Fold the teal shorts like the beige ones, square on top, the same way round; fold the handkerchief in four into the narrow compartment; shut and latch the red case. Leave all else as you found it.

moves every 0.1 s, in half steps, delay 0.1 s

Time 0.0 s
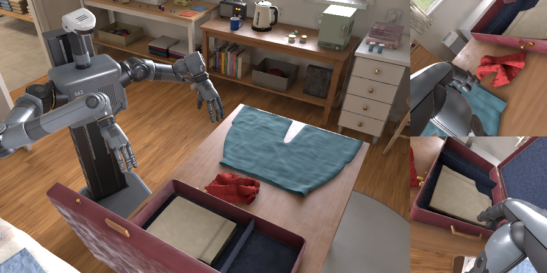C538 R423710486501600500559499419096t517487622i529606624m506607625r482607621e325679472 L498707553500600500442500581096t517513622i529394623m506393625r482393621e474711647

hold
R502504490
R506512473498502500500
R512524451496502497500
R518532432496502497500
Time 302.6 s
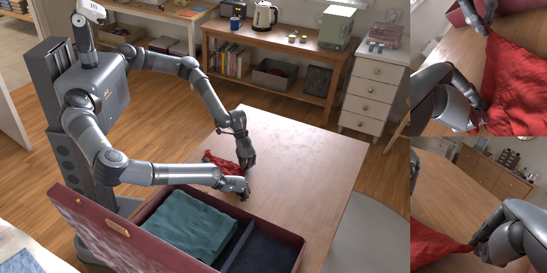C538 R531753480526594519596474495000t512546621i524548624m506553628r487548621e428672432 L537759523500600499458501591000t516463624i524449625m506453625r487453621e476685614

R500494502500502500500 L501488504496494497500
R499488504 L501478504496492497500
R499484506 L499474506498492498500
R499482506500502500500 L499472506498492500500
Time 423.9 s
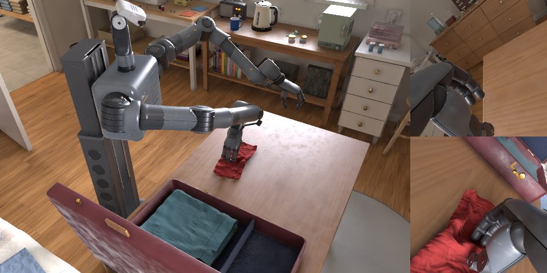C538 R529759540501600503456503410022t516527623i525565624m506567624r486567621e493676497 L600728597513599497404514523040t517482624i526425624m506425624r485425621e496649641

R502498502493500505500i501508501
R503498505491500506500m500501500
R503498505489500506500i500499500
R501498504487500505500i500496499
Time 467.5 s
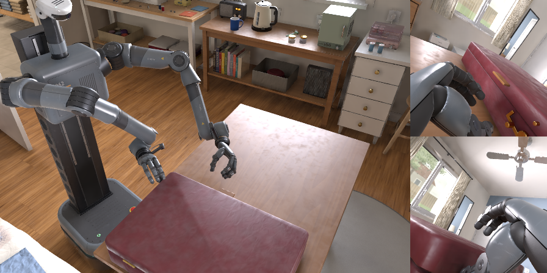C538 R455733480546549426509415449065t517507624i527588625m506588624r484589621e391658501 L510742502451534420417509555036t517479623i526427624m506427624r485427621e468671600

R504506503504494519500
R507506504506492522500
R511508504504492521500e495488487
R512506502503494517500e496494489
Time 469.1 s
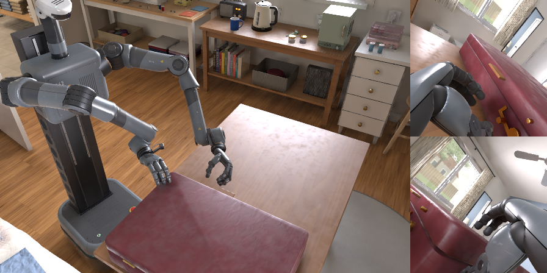C538 R457737481539562432531421446066t517506624i527588625m506588624r484589621e390655498 L505746494449528419416501554036t517479623i526427624m506427624r485427621e467674596

R500506500 L480512469498498512500
R500504500 L483508474498500508500
R500504500 L484506476499500504500
R498504500 L484506478e497502483
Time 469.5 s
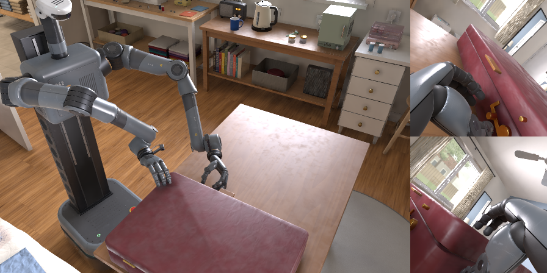C538 R457738481539562432531421446066t517506624i527588625m506588624r484589621e391656498 L501748488447522418416495554036t517479623i526427624m506427624r485427621e466678592

R498504500 L486504481
R500504500 L489502484
L492500488
L495500493
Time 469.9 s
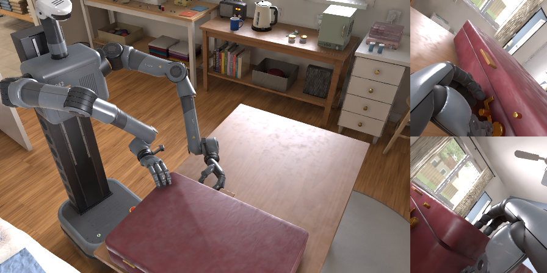C538 R457739481539561431530421447066t517506624i527589624m506589624r484589621e391657499 L498749484447522418416495553036t517479623i526427624m506427624r485427621e466679589

R500502500
hold
Ri500498501
hold
Lt500498500i500502500m500502500r500502500
Ri500498500m500498500 L500500498500500502500t500495500i500504500m500504500r500504500
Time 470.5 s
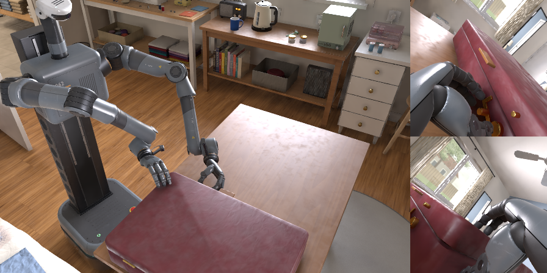C538 R457739481539561431530421447067t517506624i527589625m506589624r484589621e391657499 L497749483447522418416495553035t517479623i526428624m506427624r485427621e466679589

R500504498 L499502496497500505500i500504500m500504500r500504500
Ri500498500 L497502495494500507500t500496500i500504500m500504500r500504500
R500506500i500497500 L497502495495500505500t500496500i500504500m500504500r500504500
Li500504500m500504500r500504500
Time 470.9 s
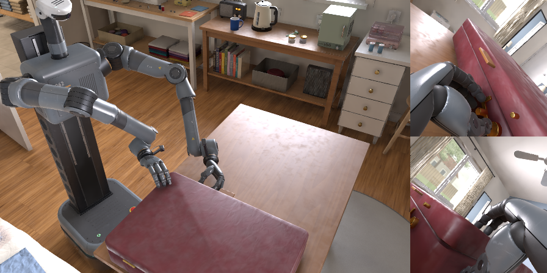C538 R457740481539561431530421447067t517506624i527589625m506589624r484589621e391657499 L497749483446518418416493554024t517474623i525433624m506433624r486432621e465681588

Lt500497500i500504500m500504500r500504500
Rm500497501 Lt500497500i500504500m500504500r500504500
Ri500496500 Lt500496500i500504500m500504500r500504500
Lt500496500i500505500m500505500r500504500
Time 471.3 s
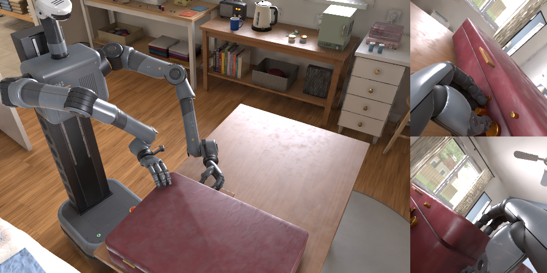C538 R457740481539561431530421447067t517506624i527589625m506589625r484589621e391657499 L497749482446518418416493554015t517470623i525438625m506438624r486437621e465681588

Rm500497500 Lt500496500i500505500m500505500r500504500
Lt500496500i500505500m500502500r500504500
Ri500496500 Lt500496500i500505500m500499500r500504500
Rm500497500 Lt500496500i500505500r500504500
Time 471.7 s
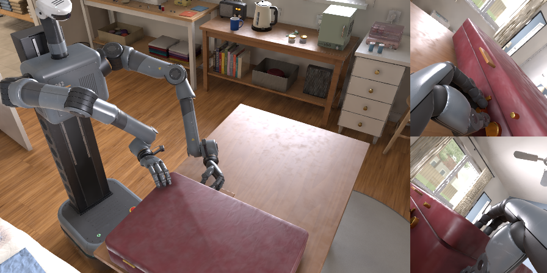C538 R457740481539561431530421447066t517506624i527589625m506589625r484589621e391657499 L497749482446518418416493554006t517465624i524444625m506440625r486442621e465681588

Ri500495500 Lt500496500i500505500r500504500
Lt500495500i500500499r500505500
Rm500496499 Lt501492497i500506497m500503498
Lt502484493i499510495m500506497
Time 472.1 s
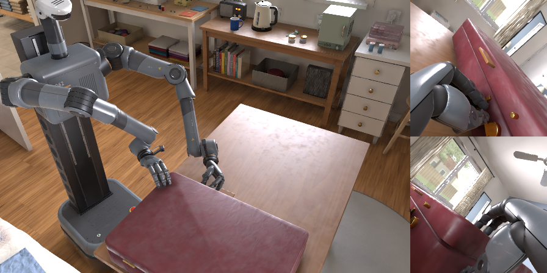C538 R457739481539561431530421447066t517506624i527588625m506589625r484589621e391657499 L497749483446518418416493554003t517462624i524446625m506439625r487447621e465681588

Lt503478490i499513495m500508497
Lt502478490m500508497
Lt503477489i499512495m500509497
Lt504472486i499514493m500510496
Rm500497500 L504500499
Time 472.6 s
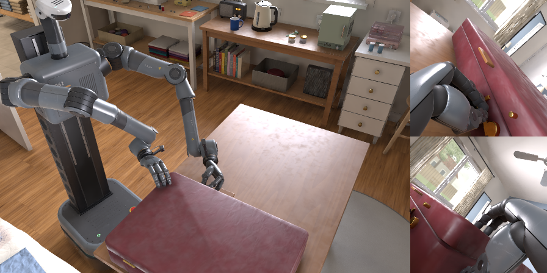C538 R457739481539561431530421447066t517506624i527588624m506588624r484589621e391657499 L496748482446518418416494554000t517460622i524451623m506440624r487448621e465681588

L504498499i499515492m500511495r500501500
L504496499i499515493
L504494499
L504492499m500512495
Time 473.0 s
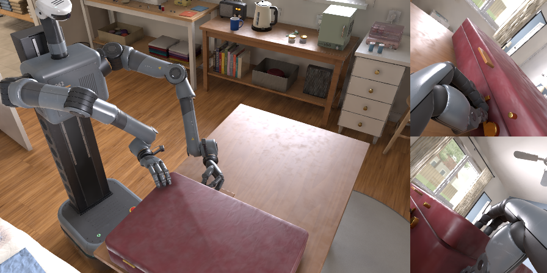C538 R457739481539561431530421447066t517506624i527588624m506588624r484589621e391657499 L496748482446518418416493554000t516460622i524452623m506440624r487449621e465680588

L502490498t505471486r500501500
Ri499495501 L502488500
L502488500
L502488500
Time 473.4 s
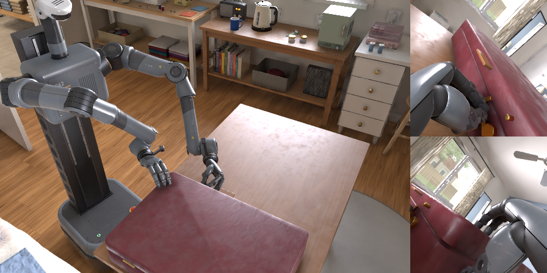C538 R457739481539561431530421447066t517506624i527588625m506588624r484589621e391657499 L496746483446518418416493554000t515460623i524452623m506439625r487450621e466679589

Rm500496501 L500490500i499514493
L498492500m500514494
L498492502
Ri500495500 L498492502t507472486
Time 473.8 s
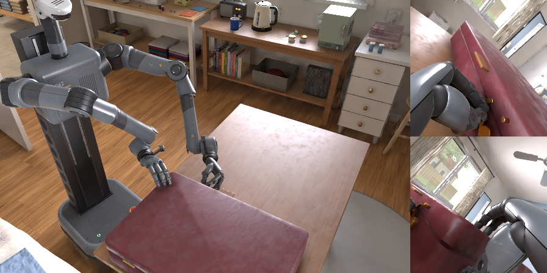C538 R457739481539561431530421447066t517506624i527588625m506588625r484589621e391657499 L496744483446518417416493553000t515459622i524452623m506439625r487450621e466677590

L498494502t506475488i499513493m500514494
Lt504480492i499509496m500511496
Ri500495499m500497499 Lt503488496i500505498m500508497
hold
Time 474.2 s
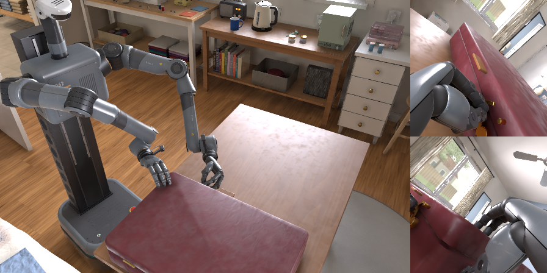C538 R457739481539561431530421447066t517506624i527588625m506588625r484589621e391657499 L496743483446518417416494553000t516459623i524451624m506439626r487450621e466676591

Lt503487495m500509496r500501500
Li499507497
L498500500
L496498501t503483494i499509497m500510496
Ri500495501 L496494501t504480492i499510496m500511496
L493494503t504477490i499512494m500512495
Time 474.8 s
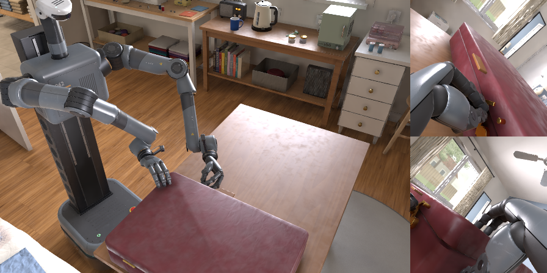C538 R457739481539561431530421447066t517506624i527588624m506588624r484589621e391657499 L496743483446518418416494553000t515459623i524451624m506438626r487451621e467676592

L493494503t505475488i499514493m500513494
L493494503t506472486i499515492m500514494
L493496503t506471485i499516492m500515493
L491496504
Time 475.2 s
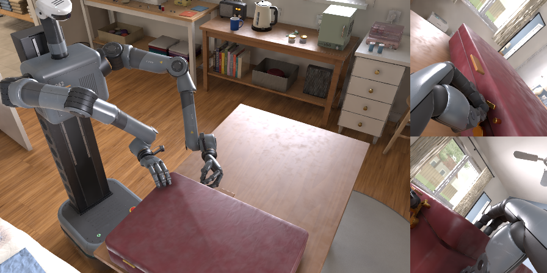C538 R457739481539561431530421447066t517506624i527588625m506588624r484589621e391657499 L495741484446518417416494553000t515457622i524451624m506438626r487451621e467675593

L491496504
L491498504e502490502
L491500504
Rm500497501 L491502504
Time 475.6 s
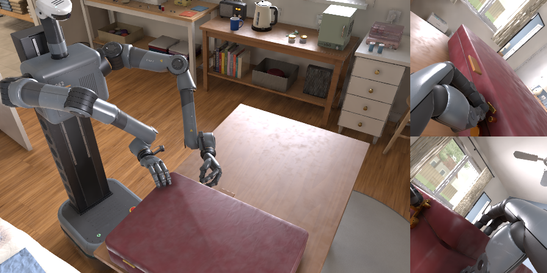C538 R457739481539561431530421447066t517506624i527588625m506588624r484589621e391657499 L494740484447518417416494553000t514456622i524451624m506438626r487451621e467673594

L491504504
L491504504502500502500
L491504504t507474486
Rm500497500
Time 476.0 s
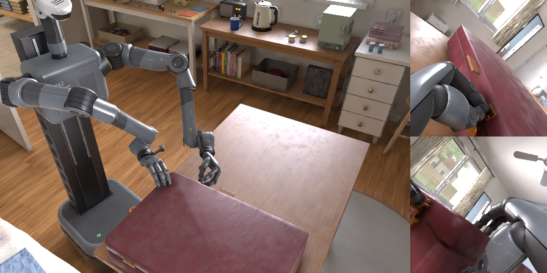C538 R457739481539561431530421447066t517506624i527588625m506588625r484589621e391657499 L493739485447517417415494553000t514455621i524451624m506438626r487451621e468672595

L493506505m500515494
L491506504
Rm500497499
hold
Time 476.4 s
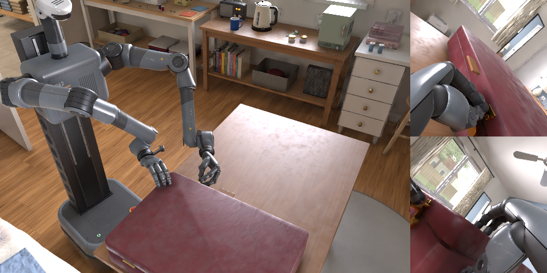C538 R457739481539561431530421447066t517506624i527588625m506588625r484589621e391657499 L493739485447517417415494553000t514454621i524450624m506437626r487451621e468671596

hold
Lt506479490i499515493m500514494r500499500
Lt505493497i500504497m500509496r499494501
Lt503509502i501490501m500504498r499489501
Rm500497500 Lt502514503i501489500m500502498r499490500
Lt502513503r499493500
Lm500505497
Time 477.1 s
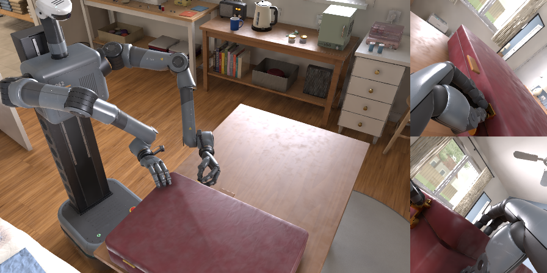C538 R457739481539561431530421447066t517506624i527588625m506588624r484589621e391657499 L492739486447517417415494553009t516463623i525441624m506434626r486441621e468671596

Lm500507497r500498500
Lm500508497
Lm500509497
Ri499494500 Lm500510497
Rm500497501
Lm500511496
Lm500512496
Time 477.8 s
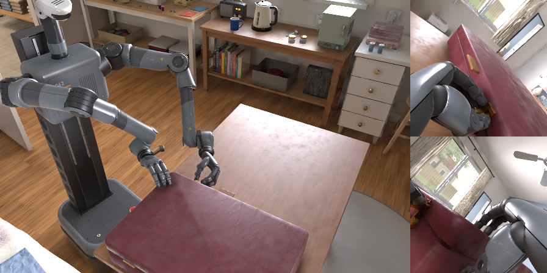C538 R457739481539561431530421447066t517506624i527588625m506588625r484589621e391657499 L492739485447517417416494553015t517468624i525439624m506434626r486438621e468671596

hold
L493506503m500513495
Rm500497500
Lm500513495
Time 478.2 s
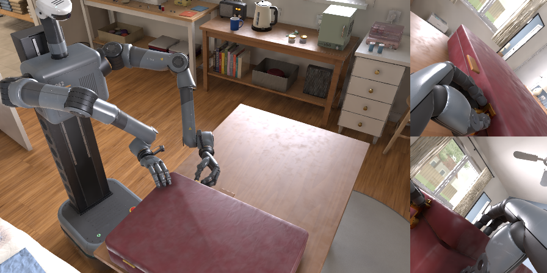C538 R457739481539561431530421447066t517506624i527588625m506588625r484589621e391657499 L492739485447517417415494553015t517468624i525439624m506435626r486438621e468671596

Lm500514494
Lm500515494
Rm500497499
Ri500495500 Lm500515493
Lm500515493
Lm500516493
hold
L493504505
L493502505
